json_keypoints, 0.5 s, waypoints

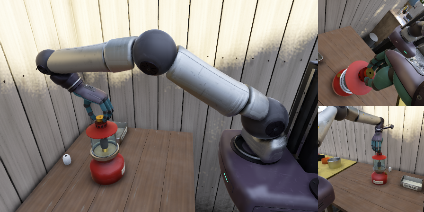R 579 -104 1098, 0 0 -100, -97 -24 1, 25, tips 15 27 124, 21 67 126, 4 67 126, -13 66 122, -28 68 110. Base. Camera 311 483 1457, 8 -88 -46, -100 -9 1
{"arm": {"points": [579.9, -103.0, 1218.0, 601.5, -98.0, 1097.9, 557.4, -109.1, 1098.1], "thumb": [15.0, 26.7, 124.1], "index": [21.0, 67.2, 125.7], "middle": [3.8, 67.0, 125.6], "ring": [-12.7, 66.3, 121.5], "little": [-27.6, 68.3, 109.6]}, "base": [0.0, 0.0, 0.000]}

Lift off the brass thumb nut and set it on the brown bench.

{"arm": {"points": [580.7, -101.0, 1217.8, 588.9, -91.5, 1097.7, 571.8, -111.5, 1097.9], "thumb": [18.0, 54.4, 114.2], "index": [20.2, 50.9, 120.7], "middle": [4.6, 57.8, 121.7], "ring": [-12.7, 62.2, 121.6], "little": [-27.1, 63.5, 109.6]}}
